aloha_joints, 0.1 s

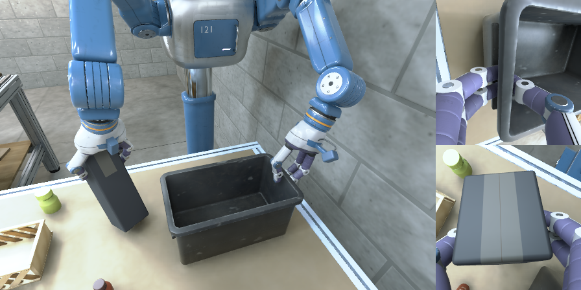R joints 129 16 78 -27 -70 -118, 534 -389 164, -35 -21 -91, -52 86 0, 64, tips 0 -45 145, 12 36 146, -12 37 147. L joints 116 -15 59 37 -54 81, 664 1 125, 0 -41 -91, -1 -91 41, 1, tips 0 5 144, 12 -13 146, -12 -13 145. Torso joints 797. Camera 1000 -277 516, -76 27 -59, 32 95 1
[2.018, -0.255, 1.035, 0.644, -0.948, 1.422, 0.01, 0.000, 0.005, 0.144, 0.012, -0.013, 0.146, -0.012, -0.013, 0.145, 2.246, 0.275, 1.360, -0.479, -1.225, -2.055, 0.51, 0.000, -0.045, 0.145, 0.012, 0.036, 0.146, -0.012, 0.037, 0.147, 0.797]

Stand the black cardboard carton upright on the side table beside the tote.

[2.016, -0.255, 1.031, 0.644, -0.952, 1.423, 0.00, 0.000, -0.003, 0.140, 0.012, -0.007, 0.144, -0.012, -0.010, 0.144, 2.141, 0.206, 1.198, -0.435, -1.346, -2.078, 0.39, 0.000, -0.033, 0.144, 0.012, 0.027, 0.145, -0.012, 0.027, 0.145, 0.797]
